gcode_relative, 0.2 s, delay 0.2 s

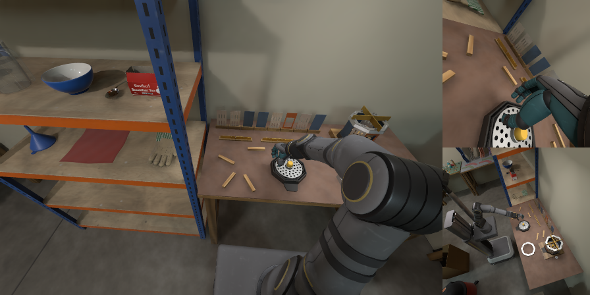R 502 -27 87, 0 -1 -100, 96 29 0, 35, tips 13 15 104, 18 63 106, 3 63 105. Base. Camera 19 165 667, 68 6 -73, 9 -100 0

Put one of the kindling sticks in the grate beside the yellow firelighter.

G91 G1 X-9.5 Y42.1 Z-6.5 A-0.3 B0.0 C10.4 S35.4
